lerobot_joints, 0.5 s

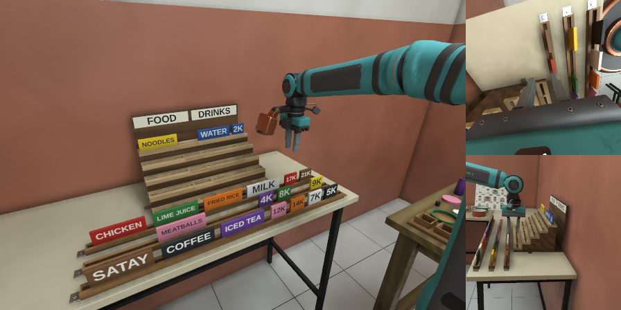R joints -11 -3 103 0 80 -96, 618 109 143, 0 1 -100, -96 -29 0, 32. Base. Camera -137 458 463, 91 -15 -40, -17 -99 -2
{"j1.pos": -10.9, "j2.pos": -2.7, "j3.pos": 102.6, "j4.pos": 0.3, "j5.pos": 79.9, "j6.pos": -96.2, "grip.pos": 29, "forward.pos": 0.0, "left.pos": 0.0, "turn_left.pos": 0.0}

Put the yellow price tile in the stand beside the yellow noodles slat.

{"j1.pos": -4.4, "j2.pos": -10.2, "j3.pos": 115.8, "j4.pos": -0.2, "j5.pos": 74.3, "j6.pos": -102.7, "grip.pos": 29, "forward.pos": -0.2, "left.pos": -0.2, "turn_left.pos": 0.0}
